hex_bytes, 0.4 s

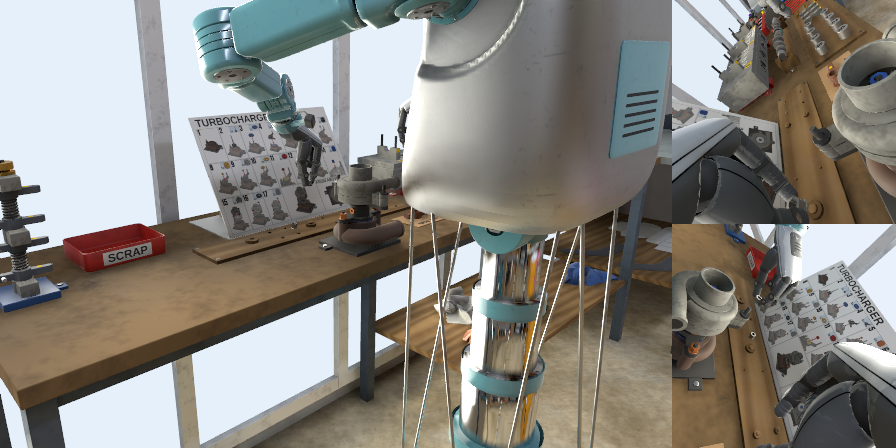R 190 204 1322, 0 100 0, -100 0 2, 17, tips 15 25 124, 16 69 126, 6 44 74. L -63 269 1206, -1 100 0, -48 0 -88, 1, tips 15 -35 124, 16 -58 125, 7 -44 65. Base. Camera 406, 0 30 95, 100 0 0

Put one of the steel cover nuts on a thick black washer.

800800800800800800D318008008008008008008008008009D569D63C8177F0CBAFFF800800800800800800800800800800800800
